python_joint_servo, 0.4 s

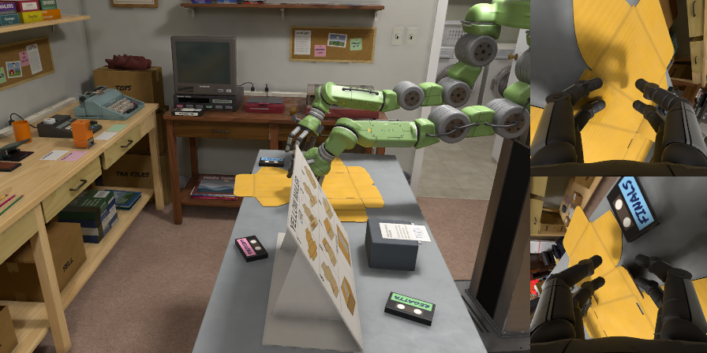R joints -1 21 53 24 44 -79 152, 746 -106 942, 50 35 -79, -50 -63 -60, 45, tips 18 -30 146, 18 31 146, -18 33 146, -18 -30 146. L joints 1 30 43 19 48 -75 141, 760 102 920, 47 -40 -79, 44 -67 60, 45, tips 18 31 146, 18 -31 146, -18 -28 145, -18 31 146. Torso joints 717. Base. Camera 960 1432 1522, -6 -91 -40, -100 6 1
right.servo_j([-0.009, 0.367, 0.926, 0.415, 0.776, -1.380, 2.647])
right.gripper.move(0.045)
right.move_thumb(0.018, -0.030, 0.146)
right.move_index(0.018, 0.031, 0.146)
right.move_middle(-0.018, 0.033, 0.146)
right.move_ring(-0.018, -0.030, 0.146)
left.servo_j([0.011, 0.521, 0.752, 0.334, 0.835, -1.316, 2.469])
left.gripper.move(0.045)
left.move_thumb(0.018, 0.031, 0.146)
left.move_index(0.018, -0.031, 0.146)
left.move_middle(-0.018, -0.028, 0.145)
left.move_ring(-0.018, 0.031, 0.146)
torso.move(0.717)
base.move(0.000, 0.000, 0.000)

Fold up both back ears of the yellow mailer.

right.servo_j([-0.086, 0.398, 0.940, 0.395, 0.730, -1.375, 2.735])
right.gripper.move(0.046)
right.move_index(0.018, 0.031, 0.147)
right.move_middle(-0.018, 0.028, 0.146)
left.servo_j([0.010, 0.519, 0.727, 0.333, 0.827, -1.294, 2.448])
left.move_thumb(0.018, 0.030, 0.146)
left.move_middle(-0.018, -0.065, 0.145)
